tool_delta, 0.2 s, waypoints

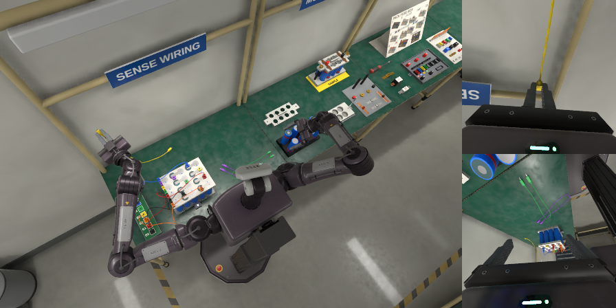R 394 1274 694, -66 74 -13, 19 0 -98, 110. L -457 1007 541, -69 2 72, -71 15 -69, 11. Base. Camera 1560, 6 91 42, 100 -7 0

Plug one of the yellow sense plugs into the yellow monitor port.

R501500500 L500499499500500500489 B500500500
